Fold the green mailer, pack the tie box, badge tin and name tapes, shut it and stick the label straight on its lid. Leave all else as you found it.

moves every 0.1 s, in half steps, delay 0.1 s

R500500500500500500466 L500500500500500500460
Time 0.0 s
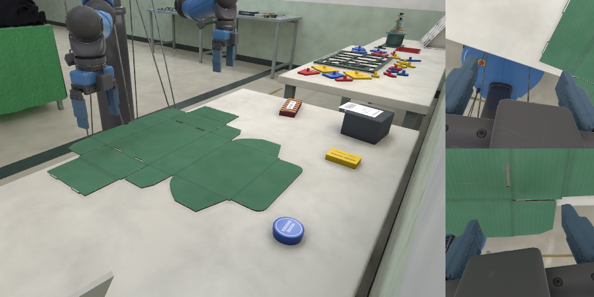C527 R419579441500600500455500411094e401523519 L500565534500600500454500411094e462518603

R510500516497508503500 L498508510496488505460
R524504538495522506500 L495520526489468510460
R540506562491536509500 L492532542485448517500
R552506583486544511500 L489540552484432526460
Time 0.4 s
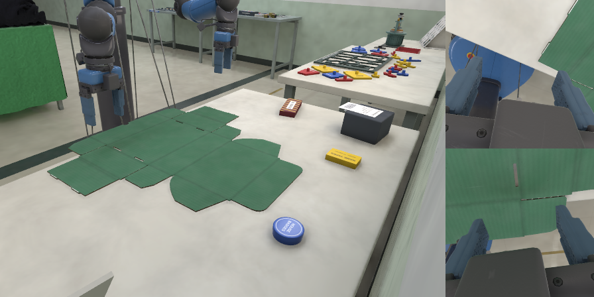C527 R422580446496600497444496417075e401524523 L499568537495600494470493405078e461520607

R555506591482548511500 L490544555488424530460
R551506590481548509500 L492546551498424532460
R548508588482546505500 L492540541506432529469
R546508587482544501500 L493532530509446524500
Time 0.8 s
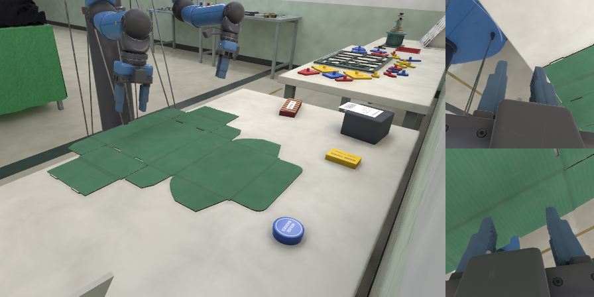C527 R434581466486598486420480443060e397526537 L497578549479596482529488405023e458524620

R542508585479542497500 L496520518506466516500
R539506588479540493500 L498508508503486508500
R534504579483534490500
R527504565487526490500
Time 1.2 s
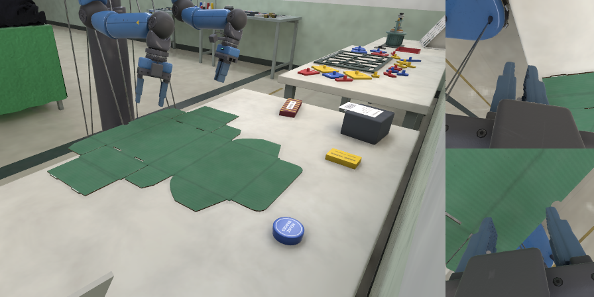C527 R443582485483595476406476474060e388525544 L496582552474594480549496413014e457524622

R517504541493516492500
R509502515497508497500 L500500500
hold
hold
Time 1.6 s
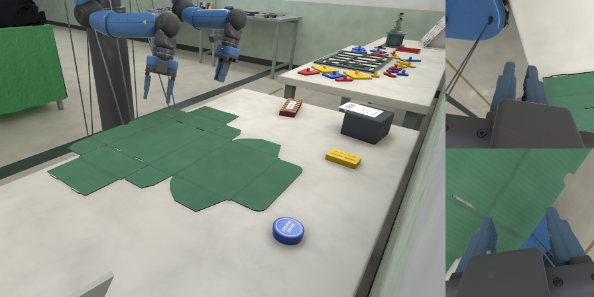C527 R446583493484595472403479486060e384525544 L496582553474594480549495413014e457524622

hold
B500497499
B502490497
B504480494
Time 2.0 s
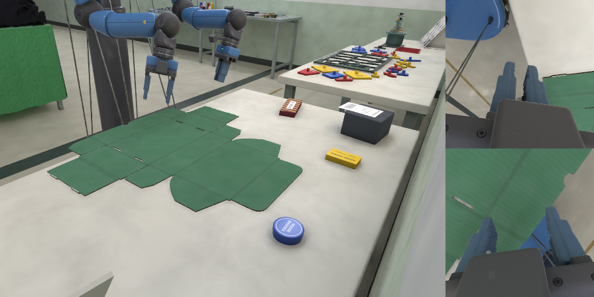C527 R446582492484595472403479486060e384525544 L496582552474594480549495413014e457524622

B505470491
B506461489
B507454486
B508448484
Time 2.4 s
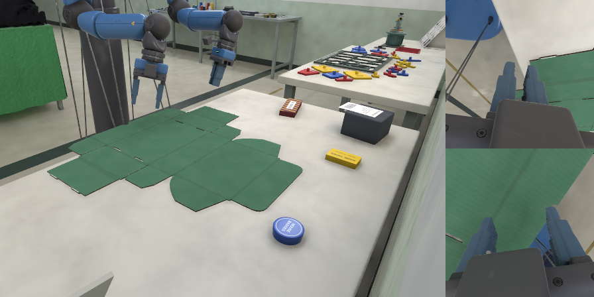C527 R438582477483595473403479489060e379525533 L490582535473594481546495411014e454524609

B508444483
B509441483
B509440482
B509441482
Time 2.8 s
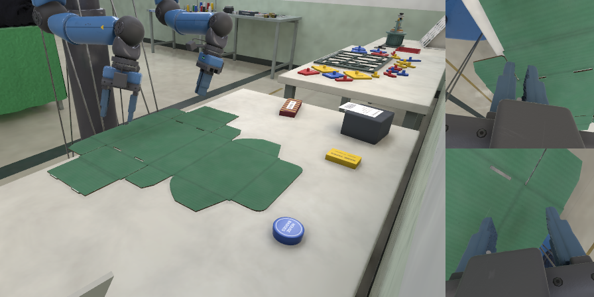C527 R423583451482595474402479494060e367525510 L478582506472594482541495409014e446524582

B509442482
R499500502 B509445484
B508451485
B506458487
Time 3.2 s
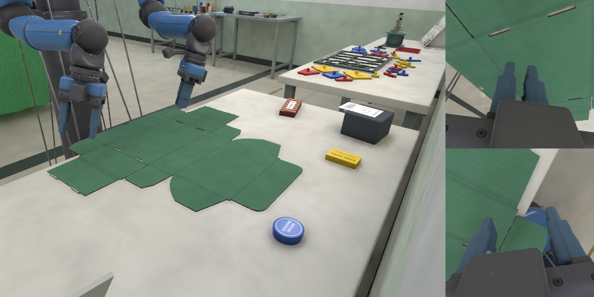C527 R407583425480595475402479499060e354525487 L465582477471595484537496407014e437524555

B505466489
B504474492
B503484495
B501493498
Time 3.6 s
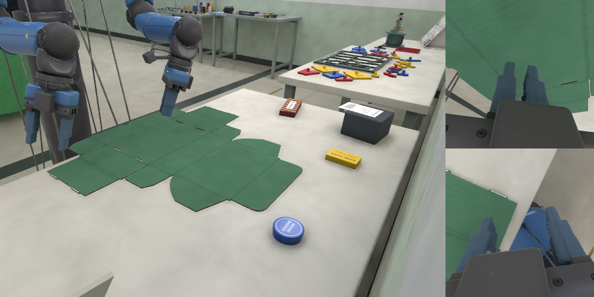C527 R397583411480595476402480502060e346525474 L457582462471595485534496406014e430524538

hold
hold
hold
hold
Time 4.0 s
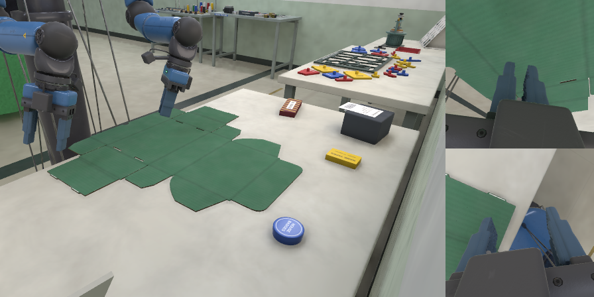C527 R397583411479595476402479502060e345525473 L457582462471594485533495406014e429524537

hold
R513504530502510492500 L501508474498482508500 B500500500
R530508569501522483500 L503516451497460516500
R542510601502530477500 L507524433498444523500
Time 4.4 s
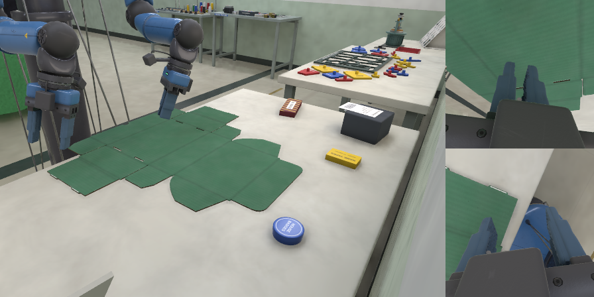C527 R399583416482596477402484508060e343525473 L457583457469593481543496410014e430524536

R549510619504534471500 L508530420502436529500
R551512625505536469500 L507532424504444528500
R550514622507538470500 L504532438508458521500
R548518621511538472500 L501520465506476511500
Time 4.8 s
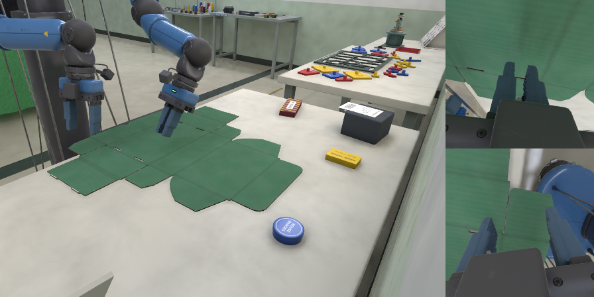C527 R409586442497598482406503533060e334523471 L458590442461587468576510435014e437521526

R545520618513536473500
R537526601513530477500
R528528577511522481500
R516518542507514490500
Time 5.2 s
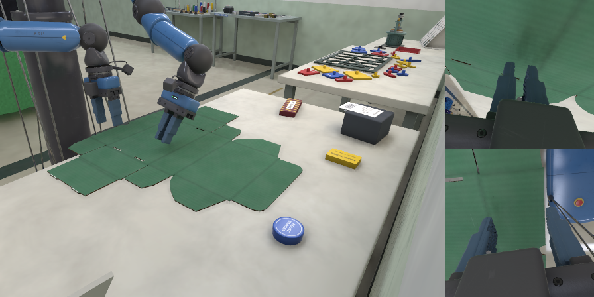C527 R418591464511599488418516556060e332523462 L458591439461586467580514441014e439519522

R507506514
L501500498
R500500500501498498500
hold
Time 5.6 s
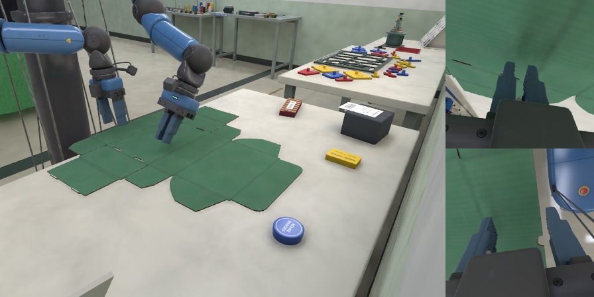C527 R419593468513599490421517559060e334523461 L459592439461586467579514441014e439519522

R499498502
R499502502 L499502502
R504520500 L502516501
R507536499500502500500 L503532499
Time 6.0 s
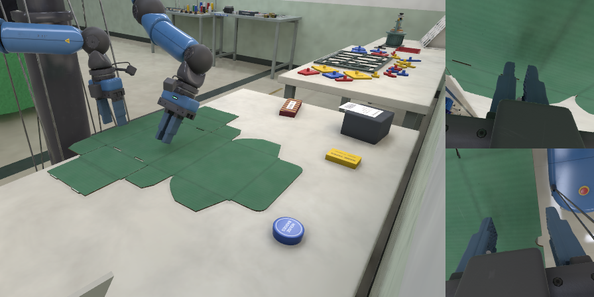C527 R419594468514598490421517559060e333523461 L459592439461586467579514441014e439519522

R508530497 L503532499499500502500
R507514494 L502524501
R510504493 L499518502
R510500493
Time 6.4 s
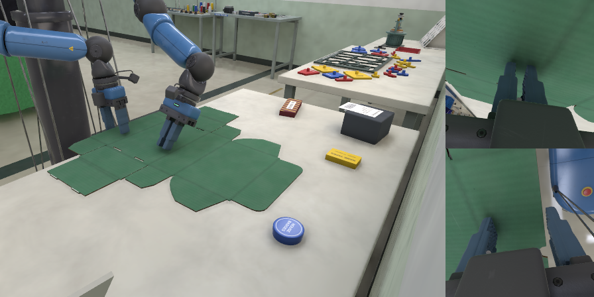C527 R421599468514598490421518559060e336523462 L459596439460585466579514441012e441518520

R508490493500500500500
R505480494498500499500
R507472494497500497500
R510468493497500497500
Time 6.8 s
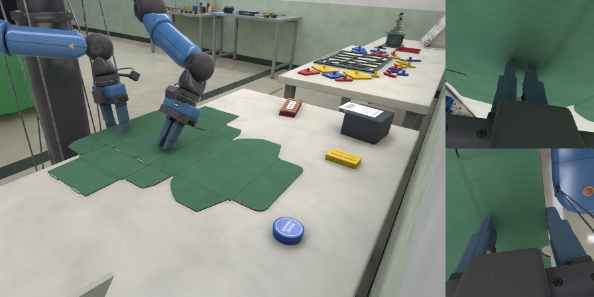C527 R422596467515598489421518559061e336524462 L459596439460585466579513441012e441518520

R514462489497500497500
R520458485496500494495
R526458481496500494500
R532458477496500494484
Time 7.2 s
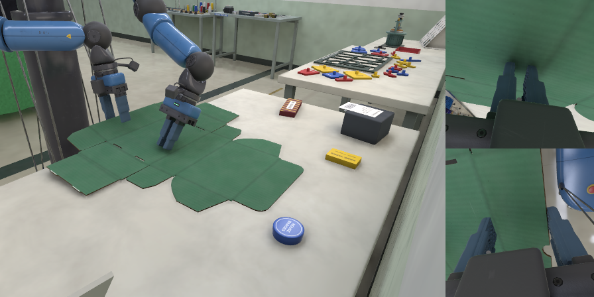C527 R423588465517598487422521559062e335523462 L459596439461585466580513441014e441518520

R540462475495500491500
R545468470494500493476
R543480469
R540490470499502497490
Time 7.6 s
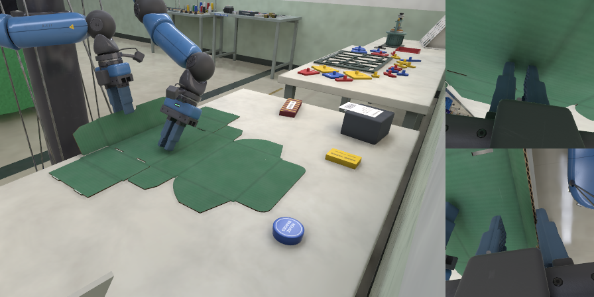C527 R430581460520597485422525558038e338524463 L460596438461585465580512441014e441518520

R537498473
R534504474499500497495 L491518509505502503500
R532512477
R530516478
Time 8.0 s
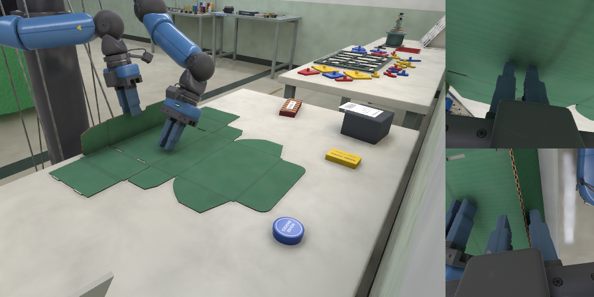C527 R437581455521597485423525558024e345525465 L460596438461586466579512440014e441518520

R526518481
R522520481
R517518486
R511512490500500500503
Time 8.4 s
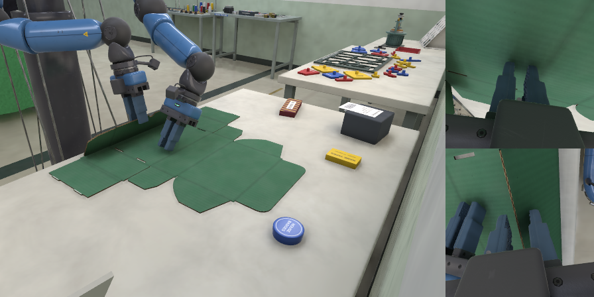C527 R442584452521597485423526558024e350526465 L460596438461586466579512440014e441518520

R495498502
R480482515
R469472523
R463468527
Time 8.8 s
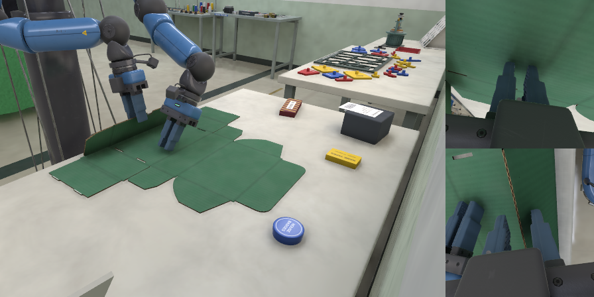C527 R440582453521597485423526558027e349525465 L460596438461586466579512440014e441518520

R463466527
R468466523 L491512509
R474468508 L491480509
R479472493 L492446512504500502510
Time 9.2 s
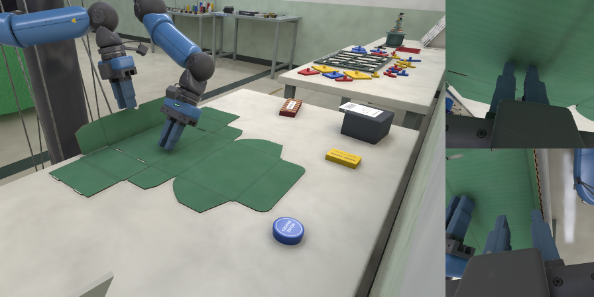C527 R432575458521597485423526558027e341525464 L460596439461586467579513440014e441518520

R478478485498500499500 L498428528502498490500
R471484482 L497434554505498480500
R466490478498500499497 L495446577506498472500
R463498474499500497500 L498460600509498462500
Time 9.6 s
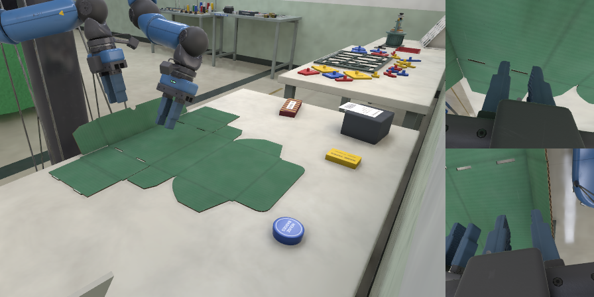C527 R427571455522596484423527558027e336524465 L459582447470590468581506442024e434522530

R462504472497500497500 L499470616509496456500
R458508472497500497500 L501472622508496453500
R460510473497500497500 L501474622509498456500
R461512471495502496500 L501476622509496456500
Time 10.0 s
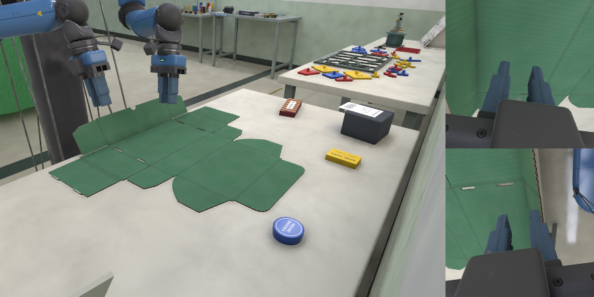C527 R418572448524596483423529557024e326521468 L459575472502597474581483443024e419526553

R461512471 L501484622509496462500
R460512473497500497500 L502498624505498474500
R463510474497500497500 L501510613502500486500
R469508477496500498500 L499516592
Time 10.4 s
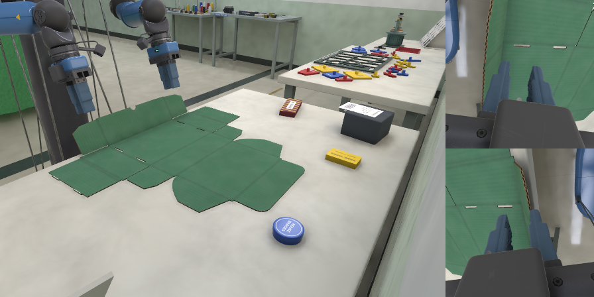C527 R409574442527594481425533557024e318517475 L459573499525594479576467443024e405520577

R479506484 L500516562
L501508527501498498500
R499502497 L500502504
hold
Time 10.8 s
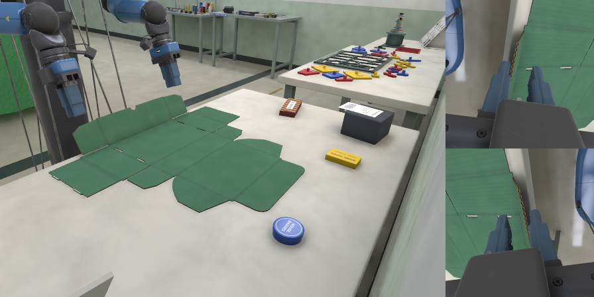C527 R406575439527594480425534556024e316515480 L459575510527594479575466444024e393515585

hold
R507528494488496488500 L503532497492498488500
R512554488480492477476 L507558494484498477476
R512552488485494484500 L507552494487498485500
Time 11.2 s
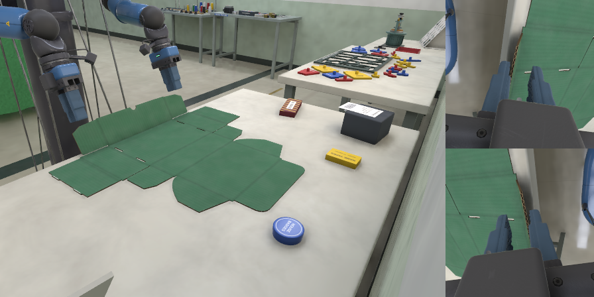C527 R407580438533591475426541553024e314514480 L459580509533591476574459446024e394514586

R513536491 L510536493
R510518493 L510518493498500499500
R506504496500496500500 L504506495501504498500
R506498496493482506500 L508496493510522493500
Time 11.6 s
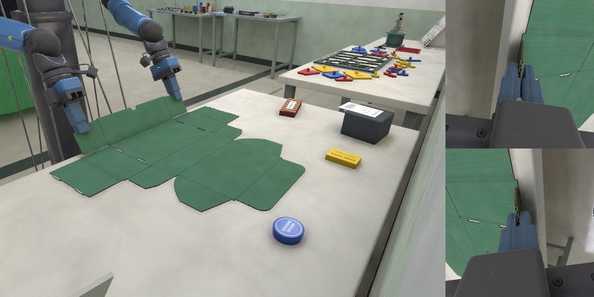C527 R409586436538588472427547549002e314514480 L461587508537589472572453448003e394514587

R513494495486464511500 L513490486519544487500
R525490494476440520500 L516484474527564479500
R536486494466420526500 L518482466534580474500
R544484500462410529500 L513482458539590472500
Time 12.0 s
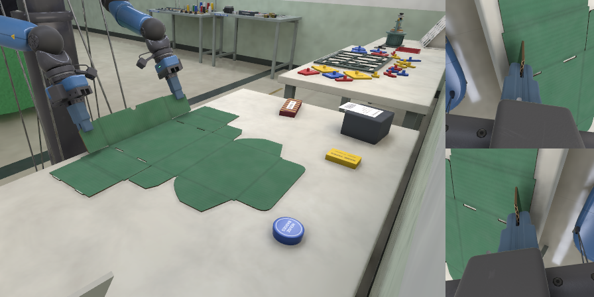C527 R413584435538588472411543514002e317516480 L464584504538588472539458418002e395516584

R546486510460404530500 L504484453540594470500
R546490519460402530500 L496490452540596470500
R542494528459404532500 L486494454540598470500
R534498536460404530500 L475498458541596468500
